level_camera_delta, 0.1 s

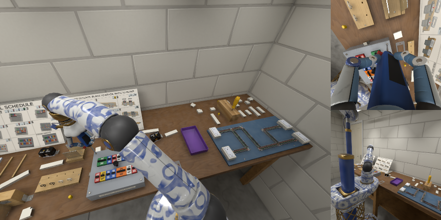R -401 547 369, 2 100 1, 51 -2 86, 35, tips 0 -20 144, 25 14 145, -26 9 145. Base. Camera 1624, 0 67 74, 100 0 0

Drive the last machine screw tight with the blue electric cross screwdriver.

R500505500499500499485t500522487i464482477m536485477
